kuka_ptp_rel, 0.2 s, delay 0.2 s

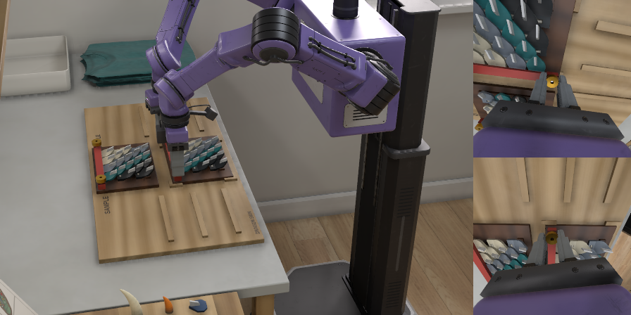R joints 119 24 50 101 -46 -72 -19, 483 -91 54, 0 0 -100, -98 -18 0, 23. L joints 129 13 38 101 -34 -60 67, 485 88 53, 0 0 -100, 5 100 0, 24. Torso joints 681. Base. Camera 708 1709 1044, -19 -84 -51, -98 22 0

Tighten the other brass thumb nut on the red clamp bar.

R: PTP_REL {A1 3.14, A2 -2.99, A3 -4.10, A4 0.23, A5 3.39, A6 4.17, A7 17.30}
R: GRIP(0.0)
L: PTP_REL {A1 -3.40, A2 3.32, A3 4.07, A4 -0.14, A5 -3.56, A6 -3.85, A7 -16.91}
L: GRIP(0.3)
SET_torso({t1 1.0})
